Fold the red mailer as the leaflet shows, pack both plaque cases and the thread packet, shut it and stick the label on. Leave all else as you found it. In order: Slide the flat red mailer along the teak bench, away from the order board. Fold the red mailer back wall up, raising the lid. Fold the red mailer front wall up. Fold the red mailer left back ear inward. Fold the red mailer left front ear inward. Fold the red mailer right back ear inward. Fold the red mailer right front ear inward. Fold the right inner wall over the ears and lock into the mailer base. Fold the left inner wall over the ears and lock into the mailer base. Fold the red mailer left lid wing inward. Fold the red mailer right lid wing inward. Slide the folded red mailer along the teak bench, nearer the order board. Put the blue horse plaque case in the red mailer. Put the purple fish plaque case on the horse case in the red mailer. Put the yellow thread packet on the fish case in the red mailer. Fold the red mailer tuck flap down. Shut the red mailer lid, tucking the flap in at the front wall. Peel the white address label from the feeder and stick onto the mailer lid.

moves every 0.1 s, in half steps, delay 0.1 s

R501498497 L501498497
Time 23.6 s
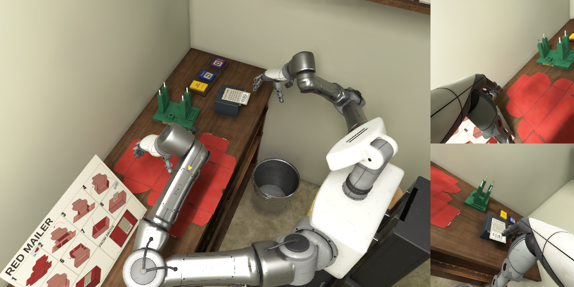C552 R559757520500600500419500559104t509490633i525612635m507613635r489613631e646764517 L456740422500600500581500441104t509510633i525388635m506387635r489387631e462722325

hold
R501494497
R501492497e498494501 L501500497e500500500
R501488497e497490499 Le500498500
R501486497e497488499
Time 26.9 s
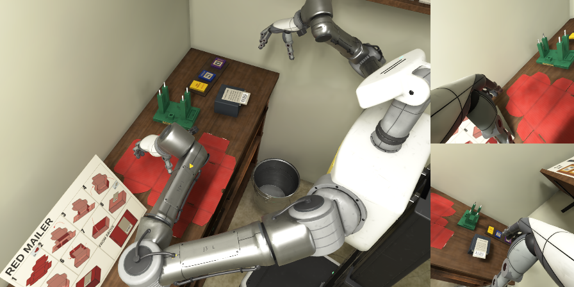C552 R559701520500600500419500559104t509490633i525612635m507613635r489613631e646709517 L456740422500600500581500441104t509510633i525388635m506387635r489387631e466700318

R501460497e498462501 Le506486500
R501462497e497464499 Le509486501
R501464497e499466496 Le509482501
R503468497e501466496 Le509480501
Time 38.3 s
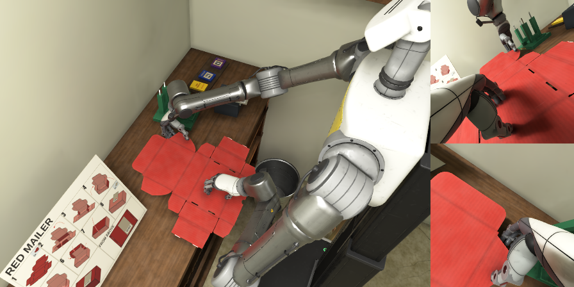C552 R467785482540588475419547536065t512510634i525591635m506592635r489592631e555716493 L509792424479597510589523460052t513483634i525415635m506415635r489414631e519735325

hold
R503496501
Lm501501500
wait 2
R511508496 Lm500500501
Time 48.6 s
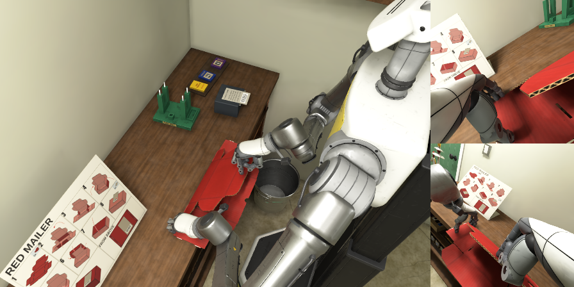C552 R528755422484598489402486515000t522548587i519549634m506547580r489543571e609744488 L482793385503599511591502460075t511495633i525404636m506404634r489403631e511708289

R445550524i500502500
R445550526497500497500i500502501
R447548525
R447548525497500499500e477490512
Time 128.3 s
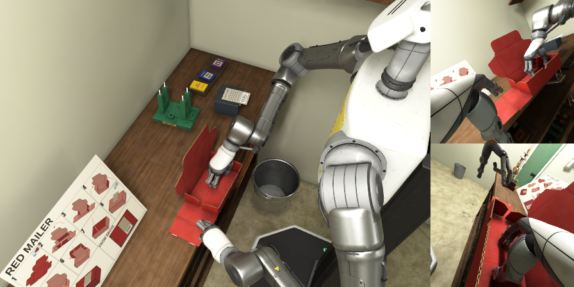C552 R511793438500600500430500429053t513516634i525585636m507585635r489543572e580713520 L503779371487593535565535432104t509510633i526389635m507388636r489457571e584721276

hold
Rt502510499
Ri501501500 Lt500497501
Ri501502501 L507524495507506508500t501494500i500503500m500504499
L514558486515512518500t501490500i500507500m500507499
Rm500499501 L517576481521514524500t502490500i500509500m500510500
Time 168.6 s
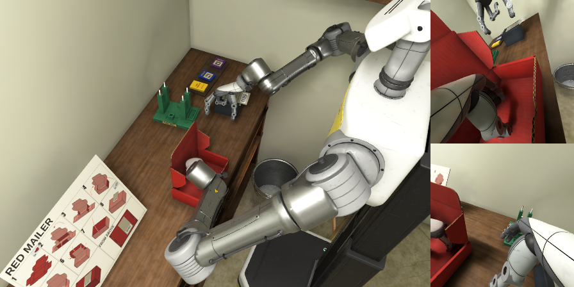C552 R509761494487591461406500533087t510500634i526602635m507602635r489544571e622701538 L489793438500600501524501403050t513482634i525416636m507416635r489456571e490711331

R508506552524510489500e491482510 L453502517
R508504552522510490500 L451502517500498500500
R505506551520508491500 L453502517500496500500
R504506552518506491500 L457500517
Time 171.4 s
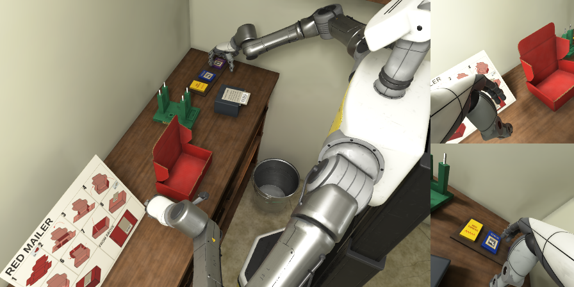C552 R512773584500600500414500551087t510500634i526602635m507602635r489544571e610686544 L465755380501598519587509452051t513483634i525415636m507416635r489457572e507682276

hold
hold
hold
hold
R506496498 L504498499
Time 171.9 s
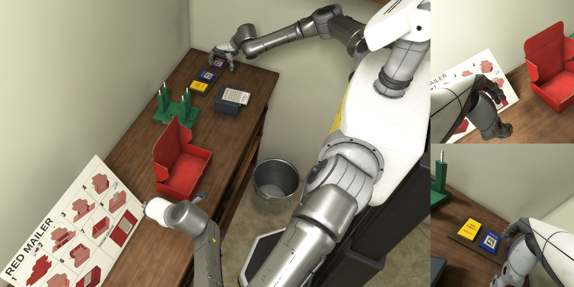C552 R511773584500600500414500552087t510500634i526602635m507602635r489544571e610686544 L464754380501598520588509454051t513483634i525415636m507416635r489457572e508682275

L505498496
hold
hold
hold
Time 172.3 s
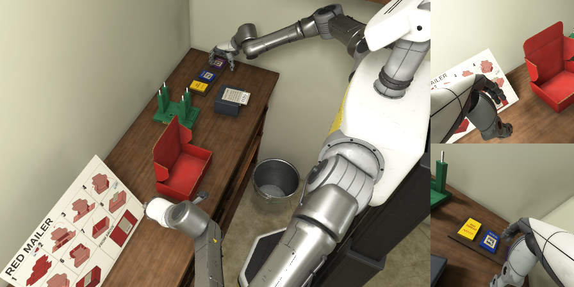C552 R512773584500600500414500552087t510500634i526602635m507602635r489544571e610686544 L465754379501598519588509454051t513483634i525415636m507416635r489457572e509682275

B504498503
B513493509
B522489516
B524488517
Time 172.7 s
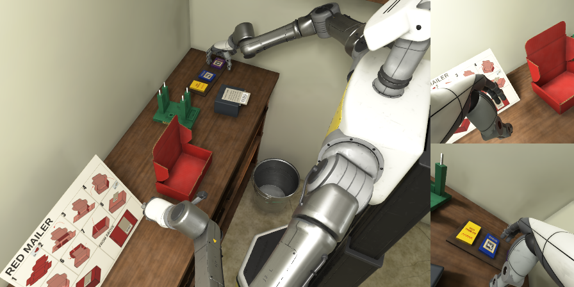C552 R509772584500600500414499551087t510500634i526602635m507602635r489544571e607686546 L464754379500598520589509455051t513483634i525415636m507416635r489457572e508682276

B516492512
hold
hold
hold
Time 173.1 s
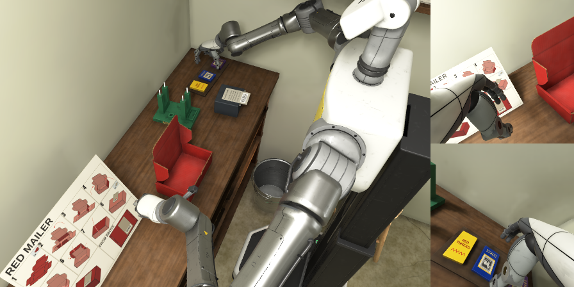C552 R495775589501600499412501547087t510500634i526602635m507602635r489544571e597686552 L458755382500598519591508458051t513483634i525415636m507416635r489457572e508682278

hold
hold
hold
L499500503
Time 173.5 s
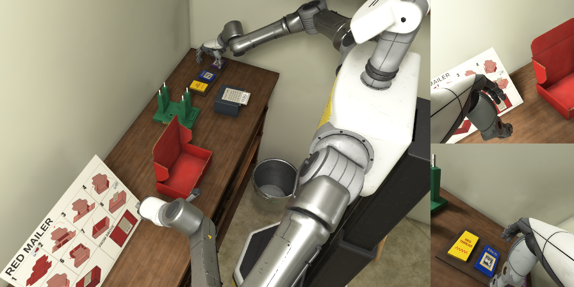C552 R496773587500600500412500547087t510500634i526602635m507602635r489544571e597686552 L459754380500598520590509458051t513483634i525415636m507416635r489457572e508682278

hold
hold
hold
R499498498e496512495
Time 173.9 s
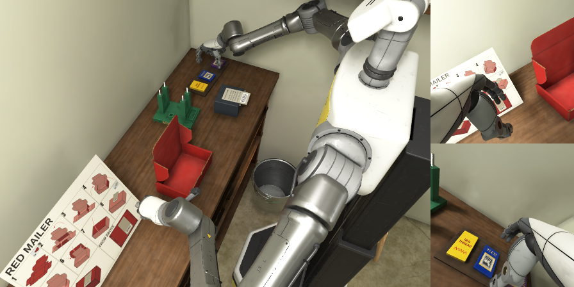C552 R497773587500600500412500547087t510500634i526602635m507602635r489544571e597686552 L459754381500598519590509458051t513483634i525415636m507416635r489457572e508682278

R497500499e500528489
Re505540485
Re506546481
Re505548479
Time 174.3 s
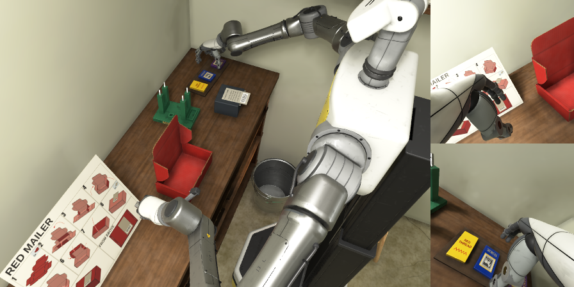C552 R496773587500600500412500547087t510500634i526602635m507602635r489544571e598691550 L459754381500598519590509458051t513483634i525415636m507416635r489457572e508682278

Re500548477
Re498546475
hold
hold
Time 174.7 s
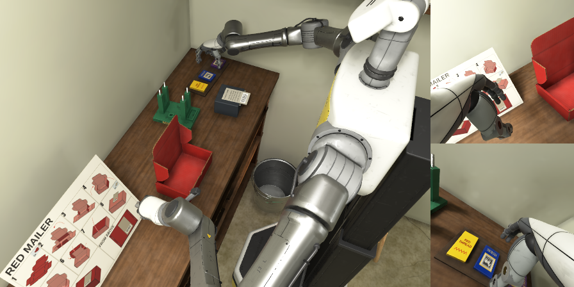C552 R496773587500600500412500547087t510500634i526602635m507602635r489544571e600701546 L459754381500598519590509458051t513483634i525415636m507416635r489457572e508682278

hold
R499536498
R497570499
R496574499
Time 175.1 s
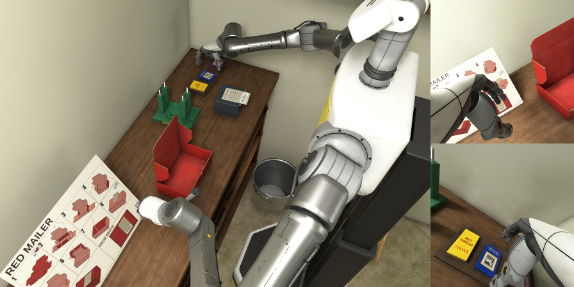C552 R496779587500600500412500547087t510500634i526602635m507602635r489544571e598703544 L459754381500598519590509458051t513483634i525415636m507416635r489457572e508682278

R496560499
R497546499
R499532498
R502514499
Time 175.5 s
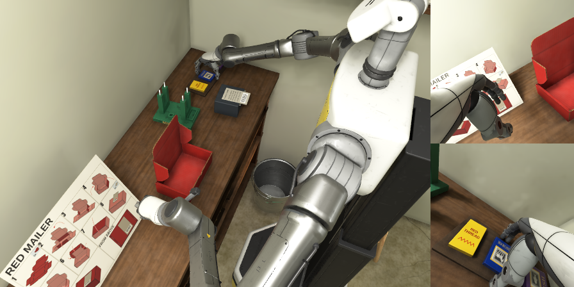C552 R495791587500600500412500547087t510500634i526602635m507602635r489544571e592709539 L459754381500598519590509458051t513483634i525415636m507416635r489457572e508682278

L502498499
R504506499
hold
R504504499t500502500i500497500m501498501
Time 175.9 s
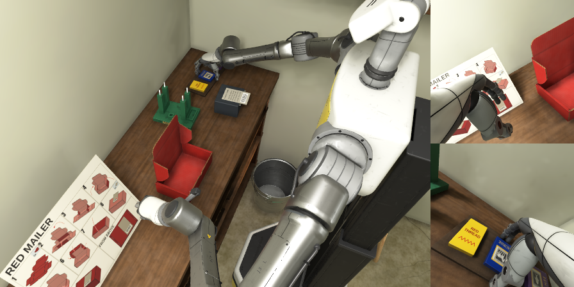C552 R495792587499600501412499547086t510500634i526602635m506602634r489544571e591710538 L459754380500598520590509458051t513483634i525415636m507416635r489457572e508682278

R504498499t501506500i500493500m500494501
R504494499t501509500i500491500m500491501
R504494499t502511500i500490500m500488500
Rt502511500i500494500m500488500
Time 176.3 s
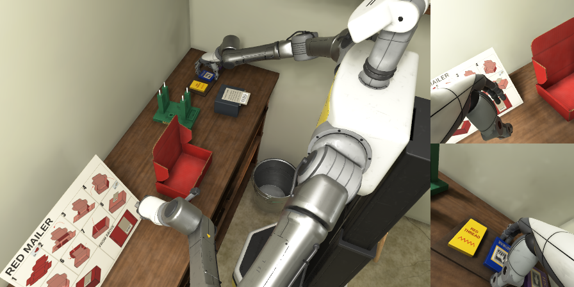C552 R495791587500600501412499547072t511506634i526595635m507595635r489544571e592710539 L459754381500598519590509458051t513483634i525415636m507416635r489457572e508682278

Rt500500501i500494500m500495500
Rt500505500i500498500m500499499
Rt501514499i500495500m500496499r500500497
Rt502523498i499493500m500493499
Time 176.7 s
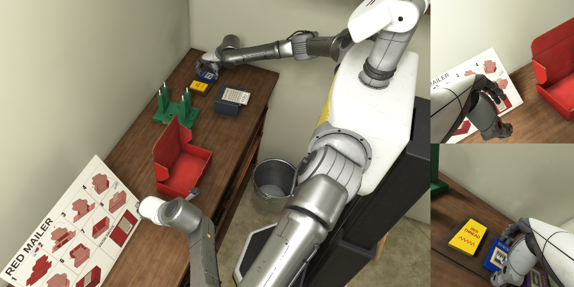C552 R495791587500600500412500547067t512508634i526591635m507591635r489544571e592710539 L459754381500598519590509458051t513483634i525415636m507416635r489457572e508682278

Rt501522498i499490500m500491499r500500497
Rt501521498i499487499m500488498r500500497
Rt501521498r500500497
Rt501521498r500500497
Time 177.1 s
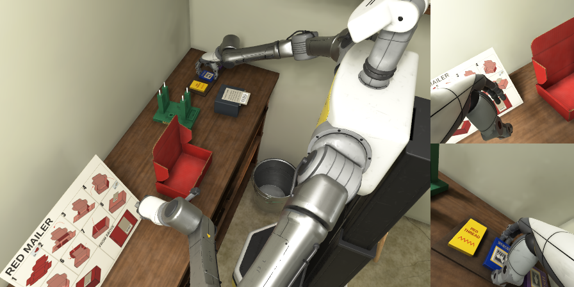C552 R495791587500600500412500547064t512511634i526591635m507591635r489544567e592710539 L459754381500598519590509458051t513483634i525415636m507416635r489457572e508682278

Rt501522497r500501497
Rt501522498r500501497
Rt501522498r500501497
R500498500t501522498
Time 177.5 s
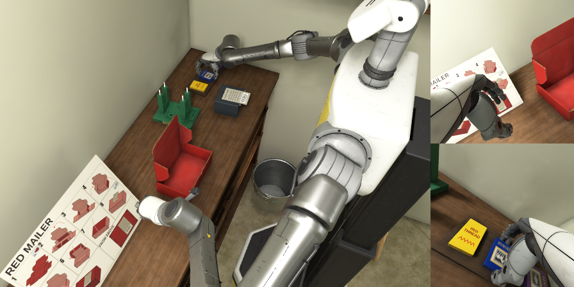C552 R495791587500600500412500547064t512511634i526590635m507591635r489545563e592710539 L459754381500598519590509458051t513483634i525415636m507416635r489457572e508682278

Rt501522498r500501498
Rt501522498i499489500
Rt501522498r500502499
Rt501522497
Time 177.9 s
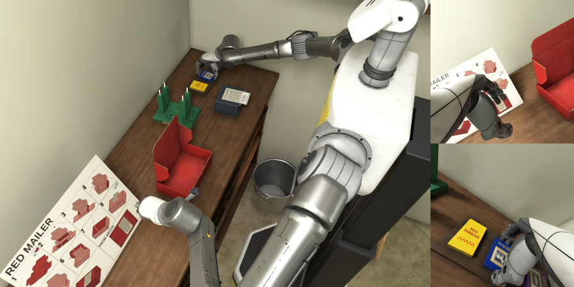C552 R495791588500600500412500547064t512510634i526590635m507591635r489546561e591710539 L459754381500598519590509458051t513483634i525415636m507416635r489457572e508682278

R501476497t501522498i499489499
R501440497t501522498
R507416491500498500500t501522498
R515410478500496500500t501522497
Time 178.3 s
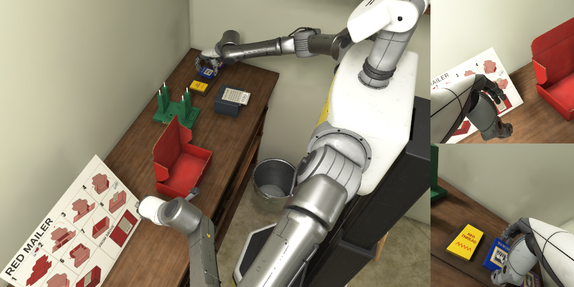C552 R494785587500600500412500548064t512510634i526590636m507591635r489547560e594708541 L459754381500598519590509458051t513483634i525415636m507416635r489457572e508682278

R529424449498492501500t501522497
R547450417497486499500t501522497
R557470397497484499500t501522498m499490499
R560478389498482501500t501522498
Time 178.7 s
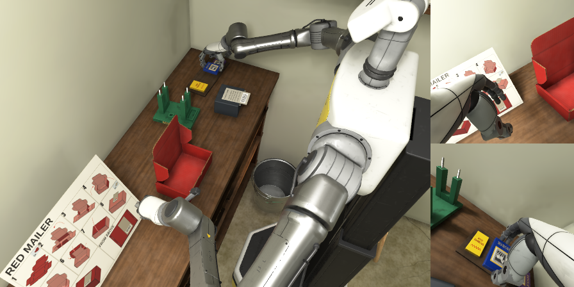C552 R502769574500600501409499541064t512510634i526590635m507591635r489547560e608702546 L459754381500598520590509458051t513483634i525415636m507416635r489457572e508682278

R559482386498482501500t502522498e568486501
R556484384497480499500t502522497e558486501
R542490381497480497500t502522497e540500494
R523498375497480499500t501522497e517516488
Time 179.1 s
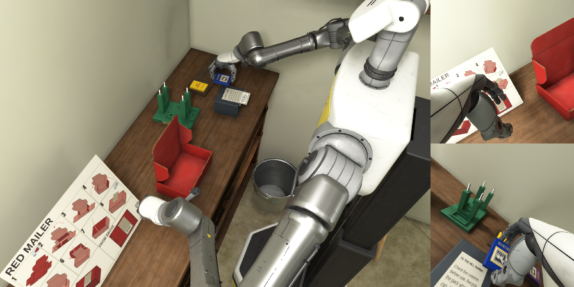C552 R514765550499600501404499528064t512510634i526590635m507591635r489547560e625700546 L459754381500598520590509458051t513483634i525415636m507416635r489457572e508682278

R508502372497478499500t501522498e498528484
R501506370497478499500t501522498e485536482
R497506372497478499500t501522498
R497504372499478498500t501522498
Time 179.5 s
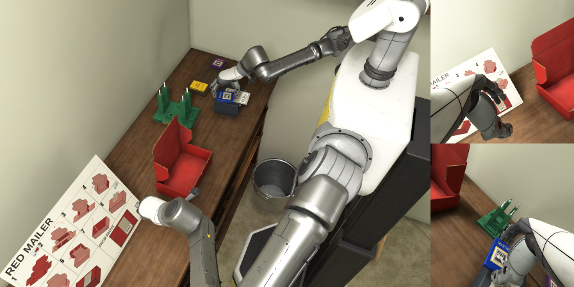C552 R515766523500600501401499513064t512510634i526590635m507591635r489547560e626705542 L459754381500598519590509458051t513483634i525415636m507416635r489457572e508682278

R497504372500478500500t501522498
R496504374498478501500t501522498
R496504374497480499500t501522498
R497506374497480499500t501522497
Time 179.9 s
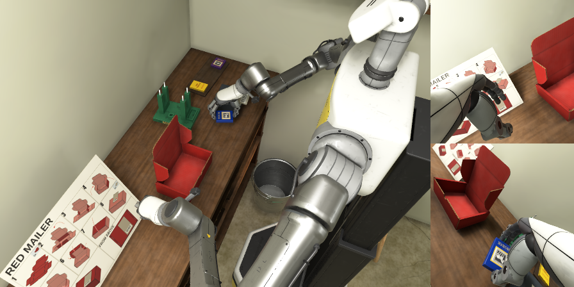C552 R514767495500600501400500497064t512510634i526590635m507591635r489547560e620716536 L459754381500598519590509458051t513483634i525415636m507416635r489457572e508682278

R492506376500478500500t501522497
R484504378500478500500t501522497
R474504380498478501500t501522498e424538453
R464506381498478501500t501522498e414532450
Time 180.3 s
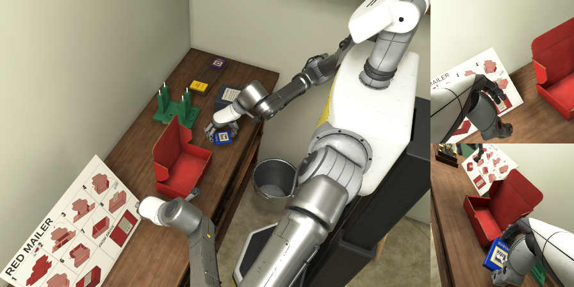C552 R511769468500600501402500481064t512510634i526590635m507591635r489547560e608727525 L459754380500598519590509458051t513483634i525415636m507416635r489457572e508682278

R457506384498478501500t501522498
R452504388500480500500t501522498
R435504406500482500500t501522498
R408508439498488501500t501522498
